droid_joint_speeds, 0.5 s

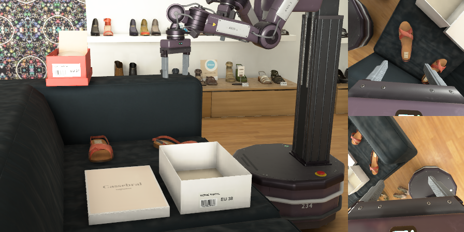R joints -4 17 -41 143 18 -112 58, 324 -57 400, 25 16 -96, -44 -86 -26, 110. L joints 26 0 11 81 -18 -107 134, 566 279 292, 0 1 -100, 80 60 0, 90. Torso joints 614. Camera 789 1798 537, -14 -96 -25, -99 14 1

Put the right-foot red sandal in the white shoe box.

[0.00, 0.00, 0.01, 0.00, 0.00, 0.00, -0.01, 0.00, 0.03, 0.01, -0.01, -0.05, 0.02, 0.00, 0.01, 0.18, 0.001]
